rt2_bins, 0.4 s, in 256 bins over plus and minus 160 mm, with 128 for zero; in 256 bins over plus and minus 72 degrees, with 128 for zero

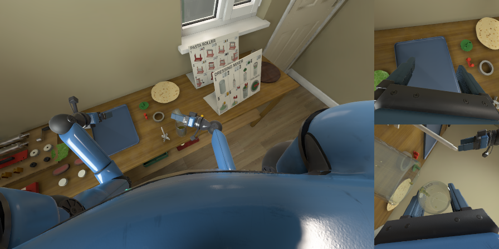R 474 -34 169, 59 80 -14, -45 46 77, 52. L 548 362 195, 64 -8 -77, -12 -99 0, 94. Base. Camera 93 -14 782, 45 -10 -89, -22 -98 0

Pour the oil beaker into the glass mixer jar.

0 128 128 128 128 128 128 143 128 128 128 128 128 128 0 128 128 128
